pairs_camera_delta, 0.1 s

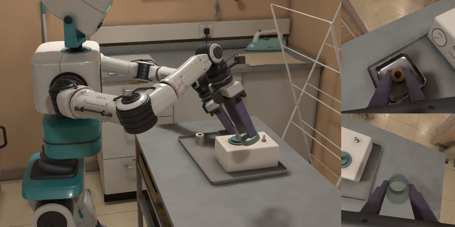R 224 52 1375, 45 83 31, 34 16 -93, 51. L 246 73 1822, 55 80 23, -12 35 -93, 30. Base. Camera 758, 0 -93 -36

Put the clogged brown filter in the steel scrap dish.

R: position x=+0 y=+0 z=+0 grip=-8 | L: position x=+0 y=+2 z=+1 rotation rx=+0.0 ry=-0.1 rz=+0.1 grip=+16 | base forward=+0 left=+0 turn_left=+0.0
